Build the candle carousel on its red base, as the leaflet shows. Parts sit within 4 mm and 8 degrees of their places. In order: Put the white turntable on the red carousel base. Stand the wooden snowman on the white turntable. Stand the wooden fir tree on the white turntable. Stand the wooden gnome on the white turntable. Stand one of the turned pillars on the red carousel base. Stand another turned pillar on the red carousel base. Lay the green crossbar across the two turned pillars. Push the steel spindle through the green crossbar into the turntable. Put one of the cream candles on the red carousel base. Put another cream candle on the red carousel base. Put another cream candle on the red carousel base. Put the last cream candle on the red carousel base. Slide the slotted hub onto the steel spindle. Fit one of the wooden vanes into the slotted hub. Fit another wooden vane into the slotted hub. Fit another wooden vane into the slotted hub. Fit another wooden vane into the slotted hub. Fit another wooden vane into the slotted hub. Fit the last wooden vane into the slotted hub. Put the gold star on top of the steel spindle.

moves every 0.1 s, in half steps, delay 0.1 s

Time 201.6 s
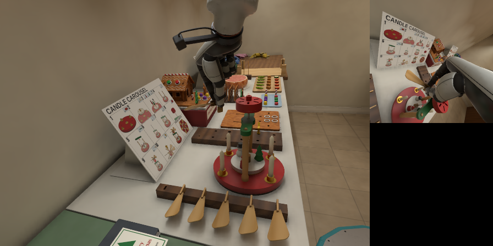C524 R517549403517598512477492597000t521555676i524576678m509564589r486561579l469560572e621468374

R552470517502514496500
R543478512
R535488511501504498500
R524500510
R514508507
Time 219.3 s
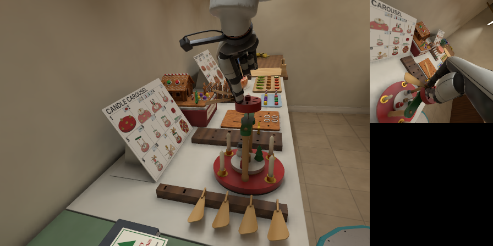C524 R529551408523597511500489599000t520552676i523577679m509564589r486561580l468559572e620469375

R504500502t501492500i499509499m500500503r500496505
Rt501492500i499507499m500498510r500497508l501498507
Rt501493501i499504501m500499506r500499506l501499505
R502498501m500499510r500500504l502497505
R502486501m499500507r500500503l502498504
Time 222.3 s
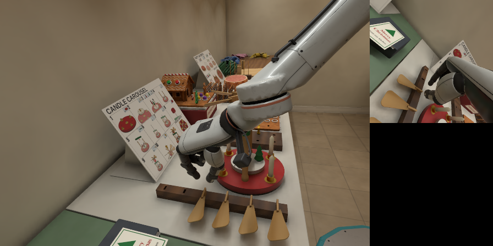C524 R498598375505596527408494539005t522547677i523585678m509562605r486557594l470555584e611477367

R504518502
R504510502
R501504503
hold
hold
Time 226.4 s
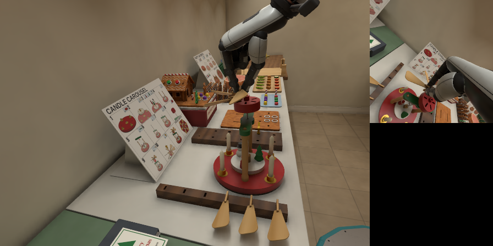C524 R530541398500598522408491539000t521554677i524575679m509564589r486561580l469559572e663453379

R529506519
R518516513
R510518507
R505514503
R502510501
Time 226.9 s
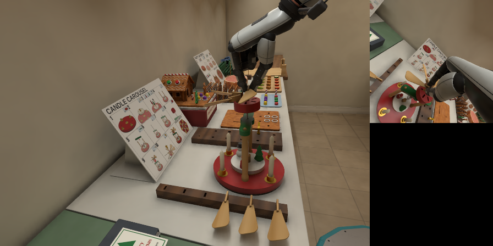C524 R535544401501597522408492540000t521554677i524575679m509564589r486561580l469559572e665453379

hold
R502502501
hold
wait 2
R497500501500502500500
R493500501499504497500
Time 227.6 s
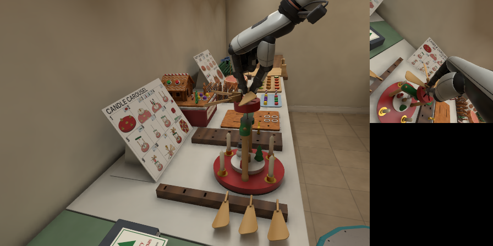C524 R534545402502597522409492540000t521554677i524575679m509564589r486561580l469559572e665453379

R491500500500506496500
R490500502502508496500
R493502501501506498500
R496502503501502498500
R501504503
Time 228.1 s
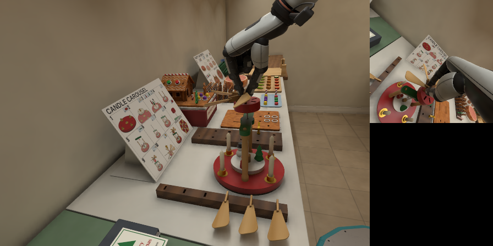C524 R532546402506597523411495544000t521554677i524575679m509564589r486561580l469559572e660453379

R502506501
R502508501
R502506501
R502504501
R502502501
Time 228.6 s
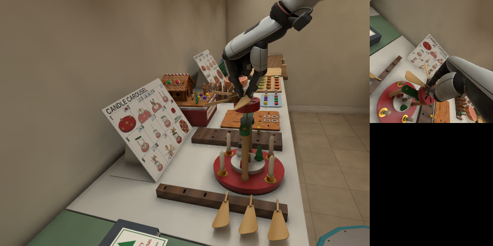C524 R532548402506597523411495544000t521554677i524575679m509564589r486561580l469559572e659454379

hold
hold
hold
R505500498501502503500
R511502496504504504500
R511506496506502505500
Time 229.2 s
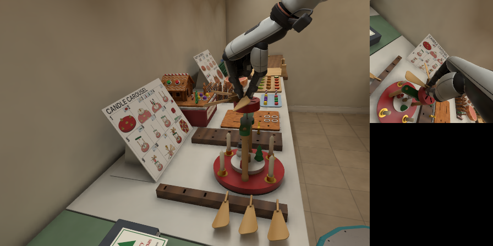C524 R533548402505597524411494545000t521554677i524575679m509564589r486561580l469559572e660453379

R509510496505502503500
R505508498504502502500
R502508501502504501500
R499504502500508500500
R496500503500512500500
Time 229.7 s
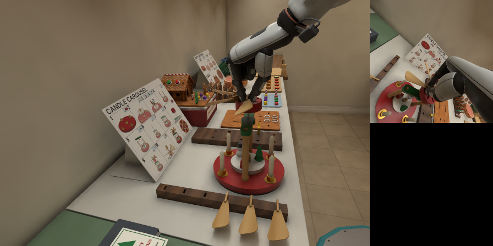C524 R534551401503596527413490548000t520554677i524575679m509564589r486561580l469559572e659453378

R496500504500520500500
R496500504500526500500
R493498505501530498500
R492498507501534498500
R491500509500536500500
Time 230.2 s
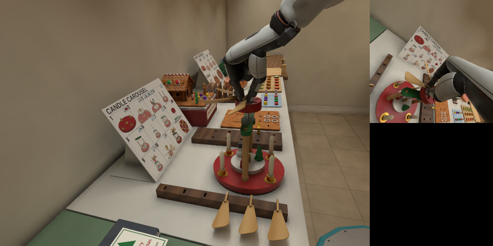C524 R532551402509596525426490567000t520554677i524575679m509564589r486561580l469559572e650455377

R494500508500536500500t503516494
R494498508501534498500
R493498510501536498500
R495500511501536498500
R496500512501536498500
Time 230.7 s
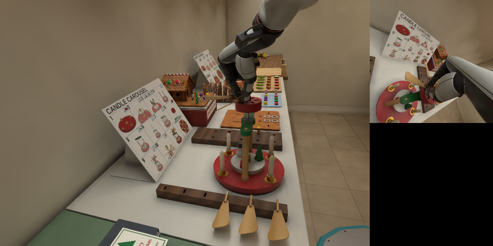C524 R530551404517596520453490588000t521554677i524574679m509564589r486561580l469559572e636460375

R496500512499534497500
R498500513499534497500
R498502513500534500500
R498502513500534500500
R501502512501528498500
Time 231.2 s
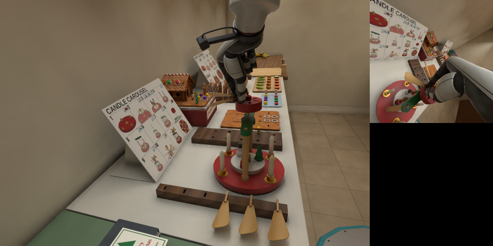C524 R529551407523597513484491598000t521554676i524574679m509564589r486561580l469559572e624466375

R500502509501522498500
R502500505501518498500
R502500505500512500500t503512497i502489496
Rt501504499i501496499
Rt500499500i500501500
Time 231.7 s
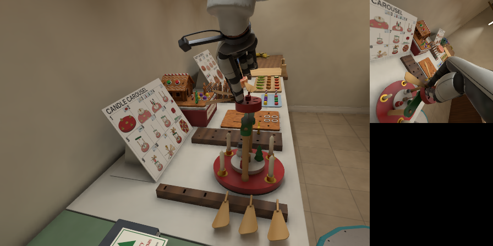C524 R529551408525597509502490600000t521554677i524575679m509564589r486561580l469559572e619469376

Rt500499500i499501500
Rt500498500i499502500
Rt501498500i500502500
Rt501494499i500507499m500499502r500499502l500499502
Rt501492500i499508499m500500503r500500505
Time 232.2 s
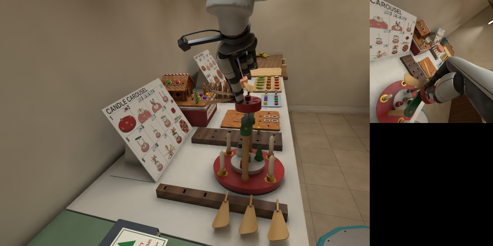C524 R529551408525596509502491600000t520552677i524577679m509564589r486561580l469559572e619469376

Rt501492500m500498510r500497508l501497507
Rm500499506r500499504l501498505
R502496501t500499500m500499510r500496506l502497505
R502484501t500502500m500500508r500497505l501498504
R503470499t500504500
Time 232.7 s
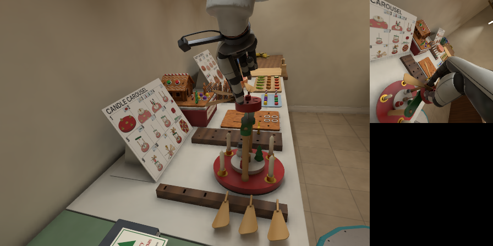C524 R529551408525596509502491600009t521544676i523585678m509562600r486558589l470555580e619469376

R499456493500498500500t500504500r500500503l500500503
R495450484500496500500r500501502
R489456472500492500500r500501502l500501502
R485466459498488499500
R478482445498480499500t500499500m500500501
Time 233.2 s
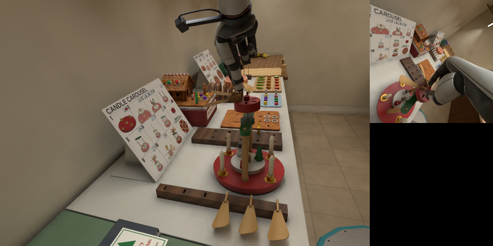C524 R527540404524596510497491600004t521548676i523585678m509562605r486557593l470555584e620469374

R475494434500474500500
R473506428500468500500
R472516430500464500500
R475532438499464502500
R479546443497462501500
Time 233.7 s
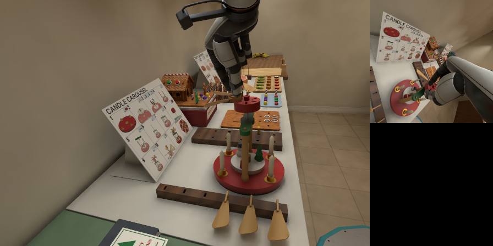C524 R519541385522596517469490595005t521547676i523585678m509562606r486557594l470555584e621469367

R485558454497462501500
R488566465498462504500
R491570473498464504500
R494572477496462503500
R496574482496462503500
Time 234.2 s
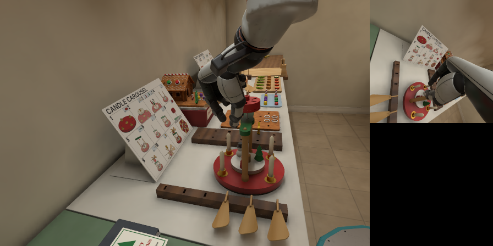C524 R515559374516596524438491578005t521547676i523585678m509562606r486557594l470555584e624467365

R500576487496462503500
R500578491498462504500
R501580494498464504500
R503584495497468501500
R502586496497470501500
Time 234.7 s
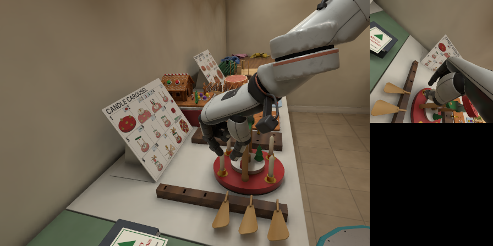C524 R513581370508596527415492552005t521547676i523585678m509562606r486557594l470555584e624467366

R503580499496478503500
R504566502496488503500
R504550502499494502500
R503532504
R504518502499498502500
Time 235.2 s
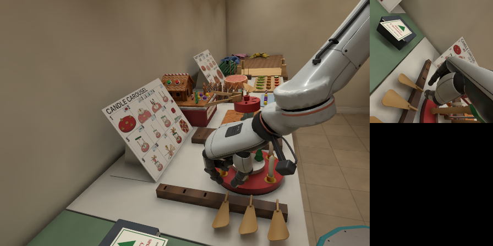C524 R513599370504596527408493538005t521547676i523585678m509562606r486557594l470555584e619471365

R501510503
hold
R502502501
hold
hold
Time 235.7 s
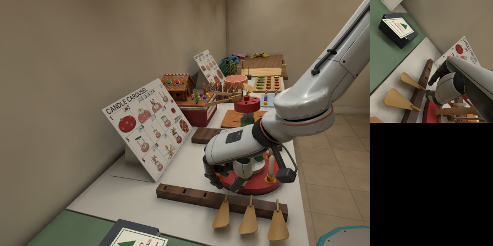C524 R513601370503596527408492538005t521547676i523585678m509562606r486557594l470555584e618471365

hold
R502508501498502499500
R502518501
R502526501
R502528501
R502524501
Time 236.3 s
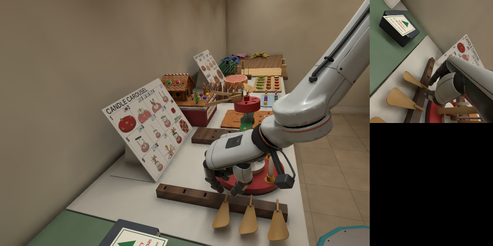C524 R513606369504596526408493539005t521547676i523585678m509562606r486557594l470555584e615474364

R502516501
R502506501
hold
Rt501502500i500499500
Rt501504500i500496500
hold
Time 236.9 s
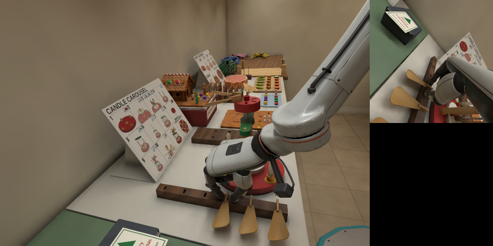C524 R513609369504596526408493539004t521548676i523584678m509562606r486557594l470555584e614475364

R501502503t501504500i500496500
Rt500504500i500496500
Rt501504500i501496500
Rt501505500i501496500
Rt501505500i501496500
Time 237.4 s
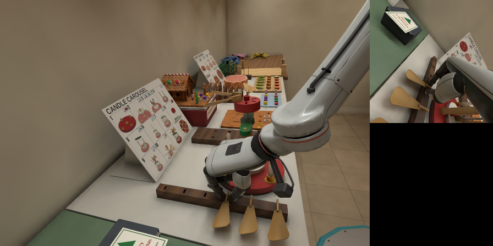C524 R513609369504596526408493539000t521552677i523578678m509562606r486557594l470555584e614475364

Rt501505500i499500500
Rt501502500i500499500
Rt501507498i501494498m500500498r500500499l501500499
Rt501511496i502487496m500499495r500500496l501501496
R503500504t502515494i503484494
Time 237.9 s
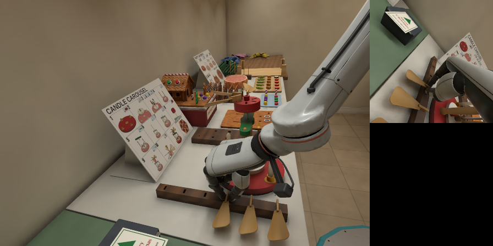C524 R513609369504596526408493539000t521555677i523577678m509562603r486557592l470555583e614475364

R504492502m500500495r500500496l501501496
R504482502t502515495m500500495r500500496l501501497
R502472501r500500496l501501497
R502466501m500500496r500501496l500501497
R504458502m500500496r500501496l500501497
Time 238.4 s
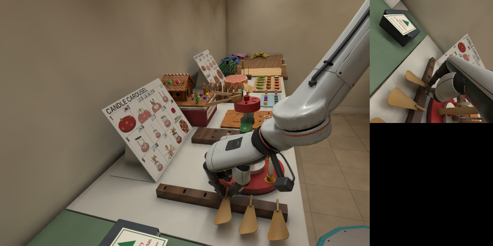C524 R513604369504596526408493539000t521555676i524576678m509561596r486557586l470557577e617472364

R504446504
R507432508498500499500m500500496r499501496l500501497
R511422514
R516410521m500501497r499501497l500501498
R521404526497500501500
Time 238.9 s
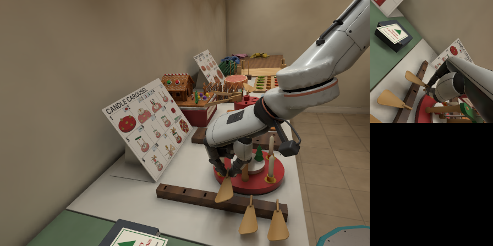C524 R515588372503597526408493538000t521555676i524576678m509562591r486559581l469559573e625466367

R524402532497498501500m500502498r500502498l500501499
R528404538
R530408539497500501500
R532408543497500501500
R536414549498498499500
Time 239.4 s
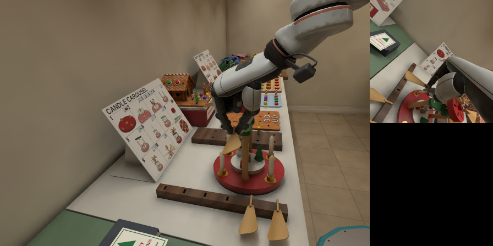C524 R522560382501597523408492537000t521555676i524576678m509564589r486560579l469560572e647456375

R537418552498498499500
R538432550
R538446550500500500500
R533464546
R528476538
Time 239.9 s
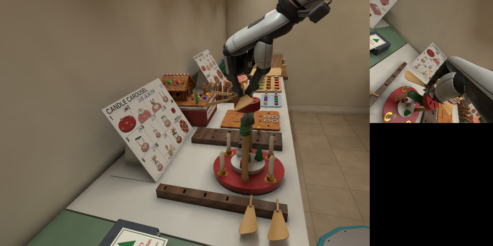C524 R531543396500597522407491536000t521555676i524576678m509564589r486560579l469560572e664453379

R521490530
R517502524
R510510516
R505514507500500500500
R504514502
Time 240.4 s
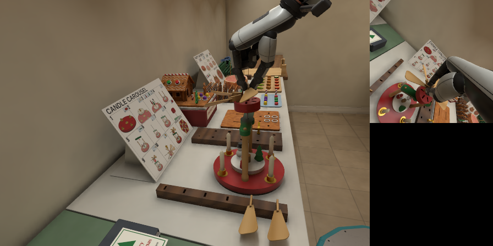C524 R535544401500598522407492536000t521555676i524576678m509564589r486560579l469560572e667453379

R502510501
hold
hold
R502500501
hold
hold
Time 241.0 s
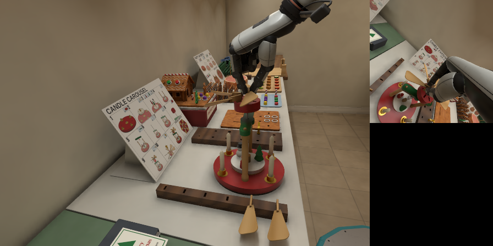C524 R535545401500597522407492536000t521555676i524576678m509564589r486560579l469560572e666453379

hold
R499498502498504499500
R496498503498506499500
R492500503498508499500
R492502503499508497500
R495504502501506498500
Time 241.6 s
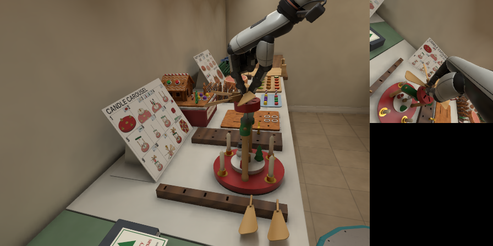C524 R534546402502598521409493541000t521555676i524576678m509564589r486560579l469560572e663453379

R499502502
R502504501
R502506501
R502508501
R502506501
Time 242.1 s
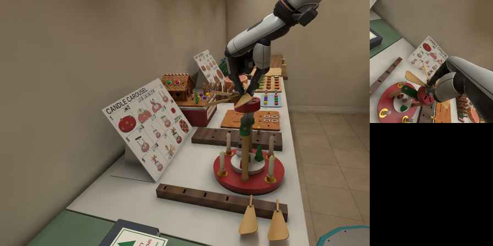C524 R533547402503598521410494543000t521555676i524576678m509564589r486560579l469560572e662453379

R502504501
hold
hold
R502498501t503515496r500501500
hold
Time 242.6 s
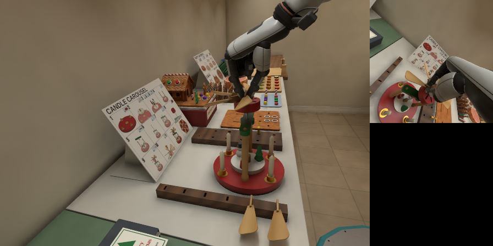C524 R533548402503598521410494543000t521555676i524576678m509564589r486560579l469560572e661453379

hold
hold
R505502498502502501500
R509504496505502503500
R510508494507500504500
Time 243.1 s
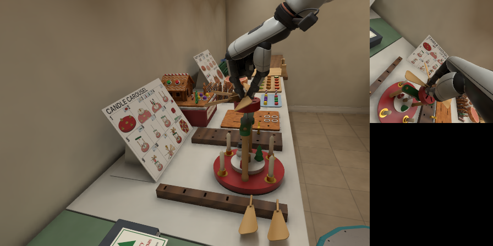C524 R534549401502597523410492543000t521556677i524576678m509564589r486561580l469560572e662453379

R508510497505500503500
R503508499504502502500
R500506500502504501500
R499504502501508498500
R498502504500514500500
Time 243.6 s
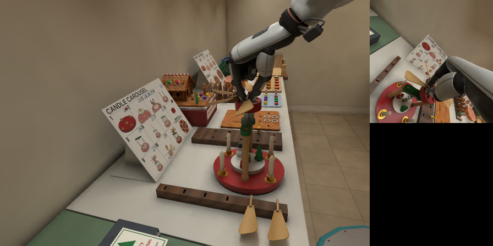C524 R534551401502597526412489546000t521556677i524576678m509564589r486561580l469560572e661453379

R496500504500522500500
R494498504500528500500
R491498504500532500500
R490498506501536498500
R492500507501536498500
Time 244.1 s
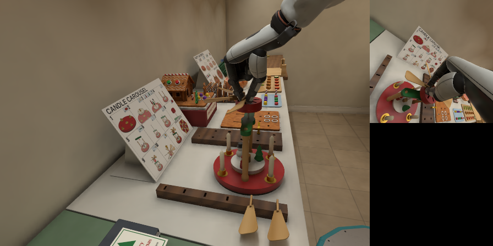C524 R532551402509597524428489568000t521556677i524576678m509564589r486561580l469560572e651455377

R492500507501534498500
R493498510500536500500
R493500510500536500500
R495500511501536498500
R495500511501536498500
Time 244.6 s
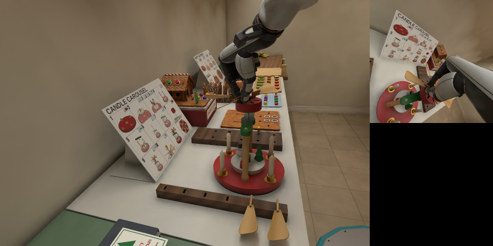C524 R530551404516597519455490589000t521556677i524576678m509564589r486561580l469560572e638459376

R496500512501536498500
R498500513501534498500
R498500513501534498500
R499502511500534500500
R499502511500530500500
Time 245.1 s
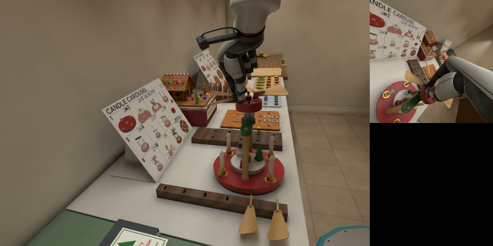C524 R529551407522597513487490599000t521556677i524576678m509564589r486561580l469560572e625465375

R500500509499524497500
R501500507499518497500
R502500505500510500500t503511496i501489496
R503500504500504500500t501504499i500496499
R502500501t500499500i500501500
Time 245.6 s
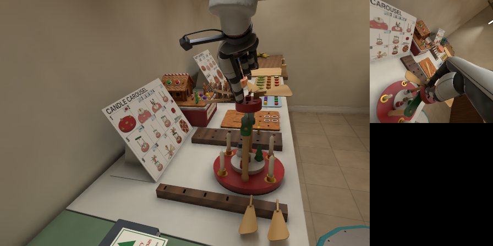C524 R529551408524597509502490600000t521555677i524576678m509564589r486561580l469560572e620469376

Rt500499500i500501500
Rt500498500i500502500
Rt500497500i500502500
Rt501494500i500505499m500499502r500499502l500499502
Rt501493500i499506500m500500503r500500505
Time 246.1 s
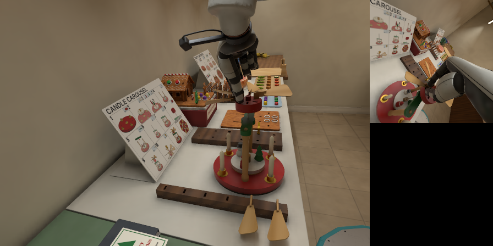C524 R529551408524597509502490600000t521552676i524580678m509564589r486561580l469560572e619469376

Rt501493500m500498510r500498505l500498505
Rm500499506r500497509l501497508
R504496502i498501500m499499510l501499505
R502486501i499500500m499500507r500499507l500501504
R503470499t500501501m500500507r500500503l501500502
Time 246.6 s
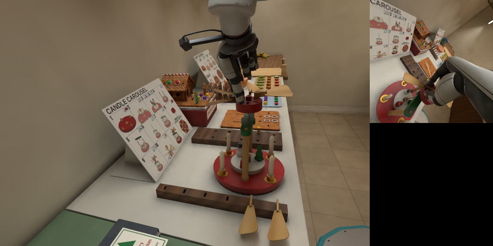C524 R529551408524597509502490600006t522546676i522585678m509562602r486557591l469557580e620469376

R502456492500498500500t500502500m500500503r500500503l500500502
R502450483500496500500t500503500m500500502
R500456469500492500500l500499502
R501466453500488500500t499500500i500501500l501498502
R500482437500482500500l501499501
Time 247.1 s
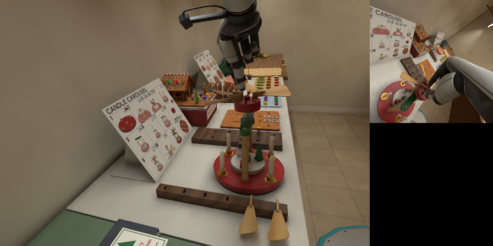C524 R529539401523597511496490599004t522548677i522585678m509562606r486557594l469556584e623467373

R501494427500474500500l501499501
R499506421499468497500
R501516422498466499500
R501532427498464499500
R501542436497462501500
